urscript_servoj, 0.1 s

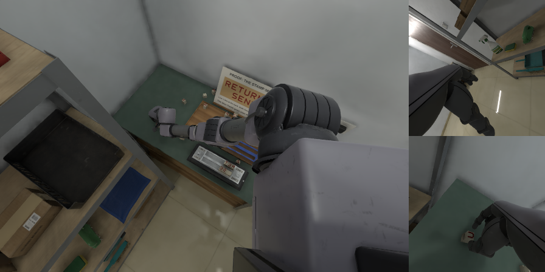R joints 15 18 40 -13 -23 48, 487 -523 825, 5 -2 -100, 79 -60 5, 15, tips 15 26 124, 22 67 126, 5 43 74, -11 40 66, -27 38 60. L joints -34 4 123 146 57 -149, 276 281 932, -1 34 -94, -92 -37 -12, 96, tips 15 12 123, 26 -105 124, 5 -106 125, -16 -106 122, -40 -102 103. Torso joints 661. Base. Head -83 66. Camera 167 -59 1751, 5 -40 -91, -99 -12 0
servoj([0.2554, 0.3218, 0.6999, -0.2253, -0.3988, 0.8454]) # right
rq_move(216) # right
set_thumb([0.015, 0.026, 0.124]) # right
set_index([0.022, 0.067, 0.126]) # right
set_middle([0.005, 0.043, 0.074]) # right
set_ring([-0.011, 0.040, 0.066]) # right
set_little([-0.027, 0.038, 0.060]) # right
servoj([-0.6006, 0.0785, 2.1496, 2.5465, 0.9978, -2.6006]) # left
rq_move(0) # left
set_thumb([0.015, 0.012, 0.123]) # left
set_index([0.026, -0.105, 0.124]) # left
set_middle([0.005, -0.106, 0.125]) # left
set_ring([-0.016, -0.106, 0.122]) # left
set_little([-0.040, -0.102, 0.103]) # left
set_torso([0.661])
set_base([0.000, 0.000, 0.0000])
set_head([-1.4520, 1.1510])

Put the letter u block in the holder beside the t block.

servoj([0.3192, 0.3128, 0.5424, -0.2895, -0.3020, 0.8889]) # right
rq_move(235) # right
set_thumb([0.015, 0.031, 0.124]) # right
set_index([0.022, 0.063, 0.126]) # right
set_middle([0.005, 0.043, 0.075]) # right
set_ring([-0.011, 0.040, 0.067]) # right
set_little([-0.027, 0.037, 0.060]) # right
servoj([-0.6014, 0.0788, 2.1500, 2.5469, 0.9980, -2.6003]) # left
